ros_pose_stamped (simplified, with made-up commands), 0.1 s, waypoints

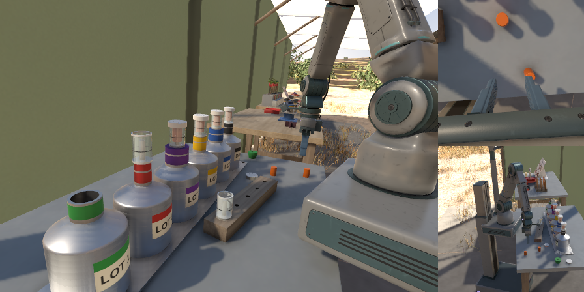R 327 -206 112, 0 0 -100, 33 -94 0, 42. Base. Camera 49 613 338, 61 -75 -27, -76 -64 6
pose: {position: {x: 0.3274, y: -0.2060, z: 0.1118}, orientation: {x: -0.985, y: -0.170, z: -0.001, w: 0.001}}
gripper: {position: 0.0418}
base: {forward: 0.0000, left: 0.0000, turn_left: 0.000}

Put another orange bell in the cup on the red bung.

pose: {position: {x: 0.3180, y: -0.2463, z: 0.0865}, orientation: {x: -0.986, y: -0.169, z: -0.001, w: -0.002}}
base: {forward: 0.0007, left: 0.0000, turn_left: 0.000}
